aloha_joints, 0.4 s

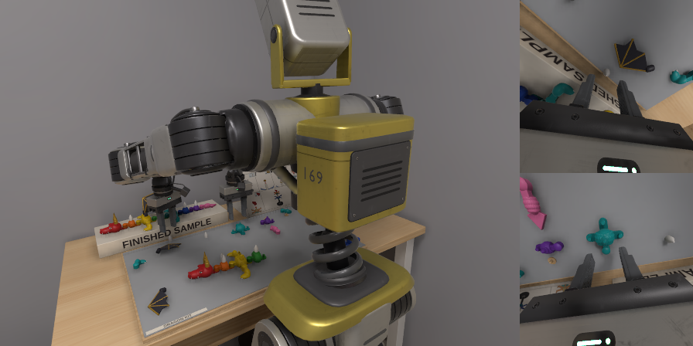R joints 70 12 -87 63 -107 80 51, 514 -49 72, -1 1 -100, -2 100 1, 43. L joints 74 20 -93 47 -95 75 -122, 578 191 69, -1 0 -100, -50 86 0, 39. Torso joints 432. Base. Camera -405 377 516, 83 -48 -27, -51 -86 -4
[1.299, 0.343, -1.618, 0.818, -1.666, 1.301, -2.121, 0.35, 1.218, 0.201, -1.513, 1.097, -1.863, 1.404, 0.885, 0.39, 0.432, 0.000, 0.000, 0.000]

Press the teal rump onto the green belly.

[1.299, 0.343, -1.618, 0.818, -1.666, 1.301, -2.121, 0.35, 1.215, 0.180, -1.508, 1.040, -1.872, 1.396, 0.969, 0.39, 0.432, 0.000, 0.000, 0.000]
